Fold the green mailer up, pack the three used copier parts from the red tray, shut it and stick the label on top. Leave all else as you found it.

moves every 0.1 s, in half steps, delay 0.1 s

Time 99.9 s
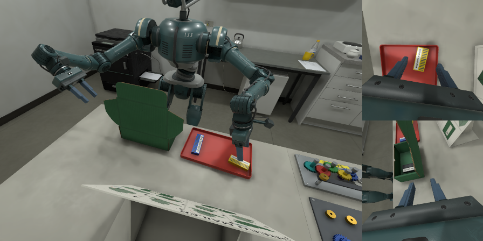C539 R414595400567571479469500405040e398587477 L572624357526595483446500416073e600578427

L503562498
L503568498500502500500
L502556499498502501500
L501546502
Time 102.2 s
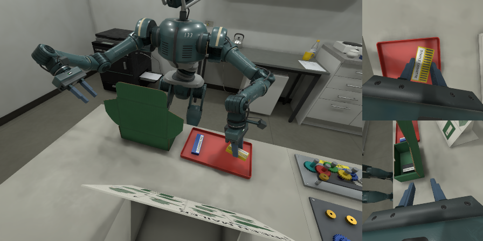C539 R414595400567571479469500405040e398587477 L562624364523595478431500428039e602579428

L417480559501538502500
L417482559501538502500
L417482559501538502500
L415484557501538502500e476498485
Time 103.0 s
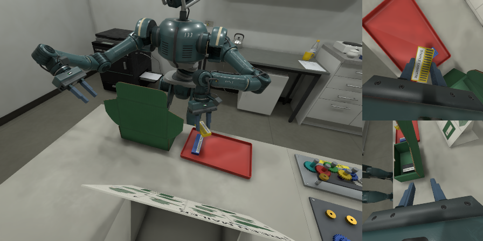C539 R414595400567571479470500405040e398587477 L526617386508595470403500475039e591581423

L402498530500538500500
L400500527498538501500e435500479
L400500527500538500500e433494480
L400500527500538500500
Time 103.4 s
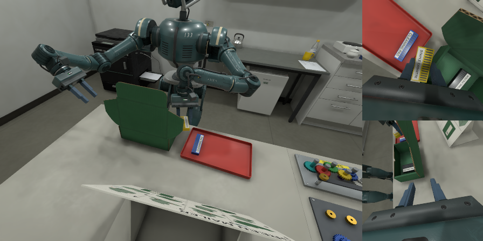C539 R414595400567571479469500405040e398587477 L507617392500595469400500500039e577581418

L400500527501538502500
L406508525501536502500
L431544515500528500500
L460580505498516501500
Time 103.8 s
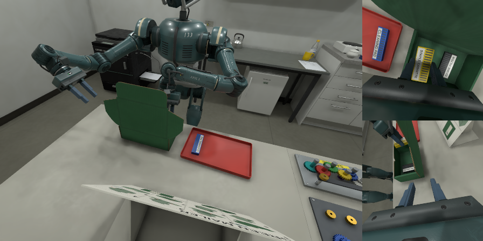C539 R414595400567571479469500405040e398587477 L487619397492595470403500526039e563582417

L484598498
L497592495
L499570496
L502546499e502514506
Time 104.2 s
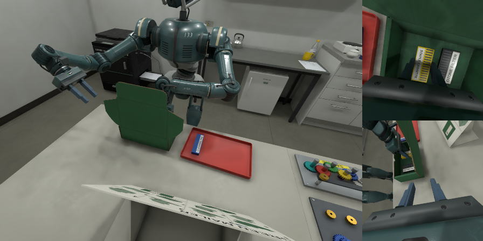C539 R414595400567571479469500405040e398587477 L483639397491595470405500530039e562591420

L500522500
L502506499
hold
hold
hold
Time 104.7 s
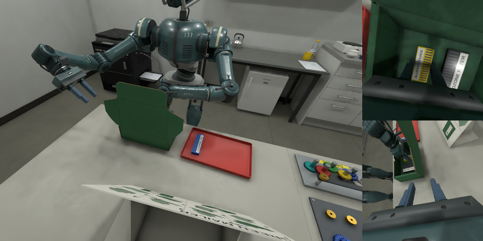C539 R414595400567571479469500405040e398587477 L483642397491595470405500530039e562591420

hold
L501502502
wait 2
L502502499502500499519
hold
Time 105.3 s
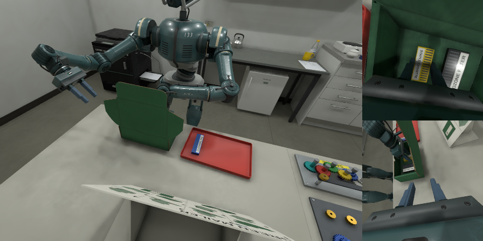C539 R414595400567571479469500405040e398587477 L484642397491595470405500530041e563591420

hold
hold
hold
hold
L501476504
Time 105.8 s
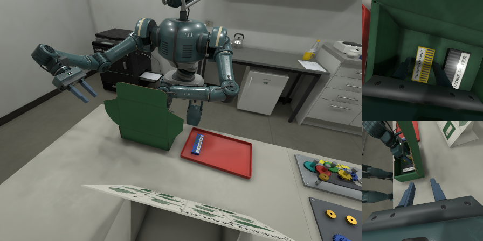C539 R414595400567571479469500405040e398587477 L484642397491595471405500530058e562591420

L501436509
L504408509
L509400510
L532420500
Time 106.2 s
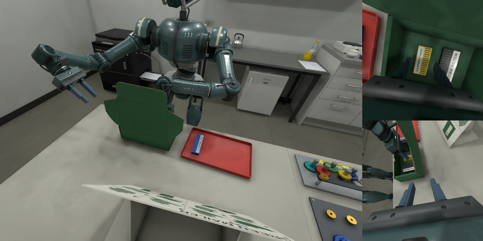C539 R414595400567571479469500405040e398587477 L484628398491595470405500530058e563585418

L563454486501502502500e563472496
L590484476
L597496473
L596500471
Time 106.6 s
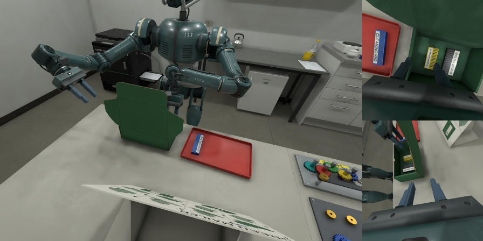C539 R414595400567571479470500405040e398587477 L501619395490595470405500531058e579581419

L598502470
L598502470
L598502470503502501500
L584510467
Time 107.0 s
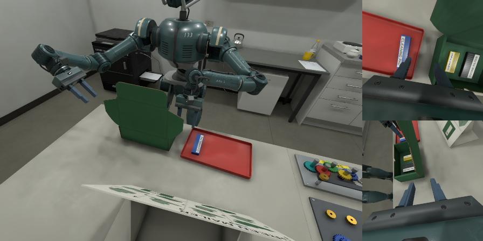C539 R414595400567571479469500405040e398587477 L519619389490595470405500531058e598580426

L559528463
L533532466
L512518482
hold
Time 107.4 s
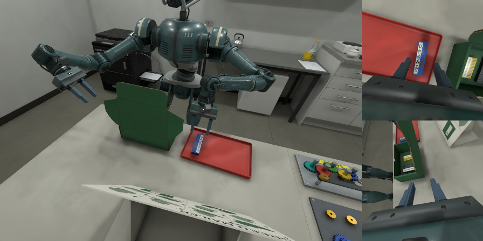C539 R414596400567571479469500405040e398587477 L531624382490595471405500532058e603580429

R500500500
L500500500
hold
L500506500500500500497
L497532499500498500500e501504502
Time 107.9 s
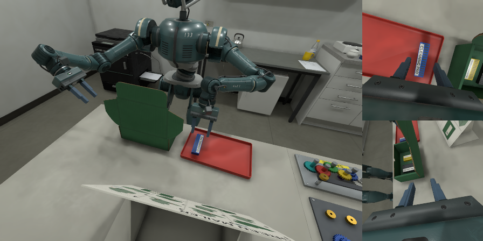C539 R414596400567571479469500405040e398587477 L531625382490595471405500532055e603580429

L494558499
L494564499500498500500
L496556501
L499546498
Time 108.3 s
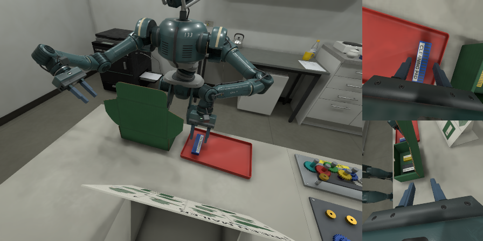C539 R414596400567571479469500405040e398587477 L529636382490595471405500531055e602584430

L500538500
L500522500
L500508500
hold
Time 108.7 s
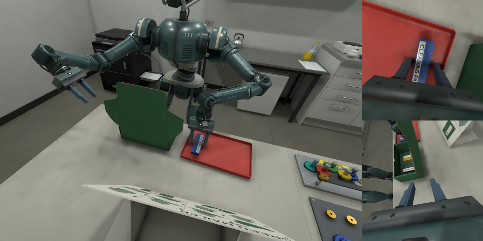C539 R414596400567571479469500405040e398587477 L529642382490595471405500531055e601586430

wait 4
L498498501
hold
hold
hold
L500500500500498500460
L500500500500498500460
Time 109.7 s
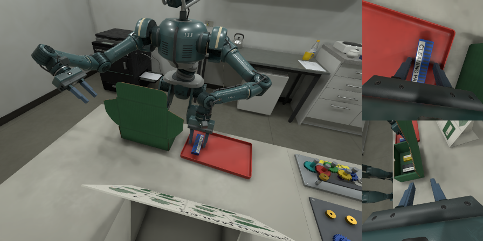C539 R414596400567571479469500405040e398587477 L529641382491595471405500530049e601586430

L500500500500500500460
L500500500500500500460
L500500500500500500464
hold
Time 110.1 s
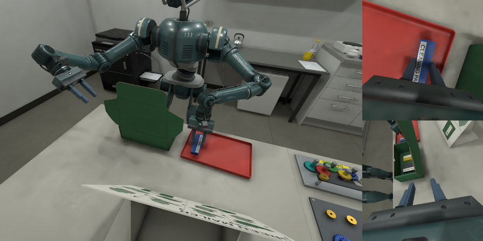C539 R414596400567571479469500405040e398587477 L529641382491595471405500530034e601586430

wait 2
L500458500
L502416499
L507394507
L508402519
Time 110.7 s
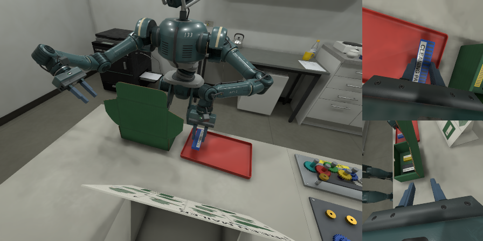C539 R414596400567571479469500405040e398587477 L530625383490595471405500530034e603581429

L477430527e490474485
L441458530
L413484532499500498500
L402494530
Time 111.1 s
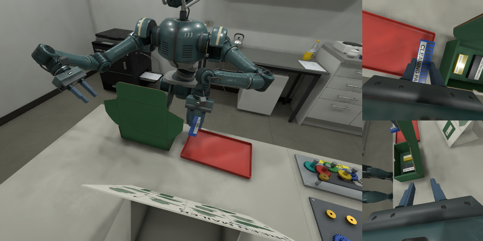C539 R414596400567571479469500405040e398587477 L520617389491595471405500530034e595578424

L399500529
L401500528
L400500527e408500475
L400500527e403500481
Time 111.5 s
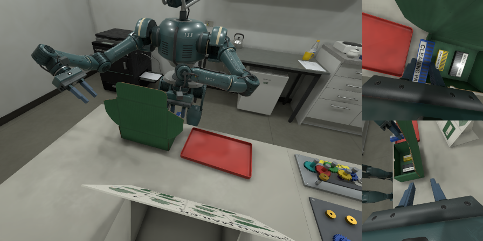C539 R414596400567571479469500405040e398587477 L499617395491595471405500530034e576580418

L398500528497502499500e400500488
L399498529
L401498528
L405506528
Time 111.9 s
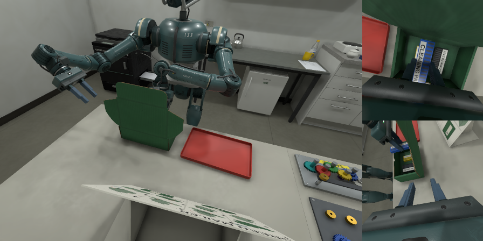C539 R414595400567571479469500405040e398587477 L474617401491595470405500530034e555580417

L424534520
L448562509
L476580500
L492580496e498530511
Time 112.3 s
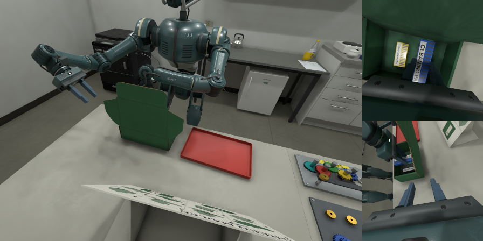C539 R414596400567571479469500405040e398587477 L465630403491595471405500530034e544585420

L501564497
L502542499
L500522500
hold
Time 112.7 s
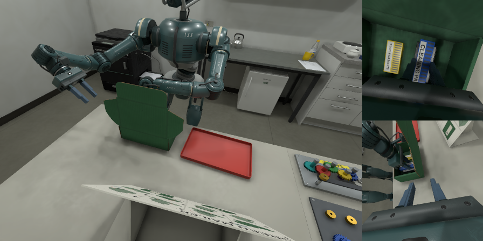C539 R414596400567571479469500405040e398587477 L465638403491595471405500531034e544589421

hold
L500500500500500500519
hold
hold
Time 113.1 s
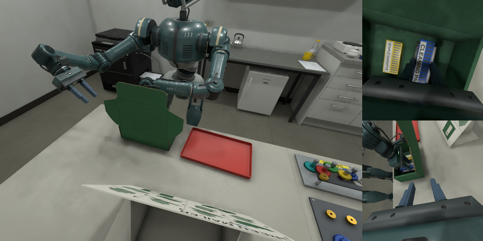C539 R414596400567571479469500405040e398587477 L465638403490595471405500531052e544589421

hold
L501494502
L503456508
L508414512
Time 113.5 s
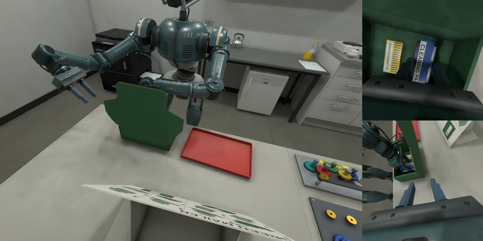C539 R414596400567571479469500405040e398587477 L465632404490595471405500531053e544588421

L523400509497508502500
L542414498495516503500e550462478
L561442483493524507500e581474481
L573468472492532510500e607488491
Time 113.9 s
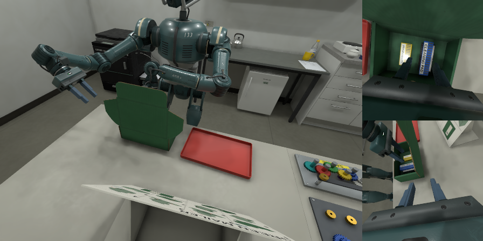C539 R414596400567571479470500405040e398587477 L473617403484593468409498540053e555581417

L578484469492536510500e619496502
L580486468492536510500
L578488469492536510500
L578486469491536511500
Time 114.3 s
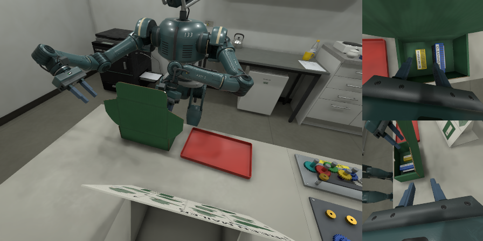C539 R414596400567571479469500405040e398587477 L490613396469589468423496563053e580580418

L578486469491534511500
L580486468491534511500
L578484469491536511500
L578484469491536511500
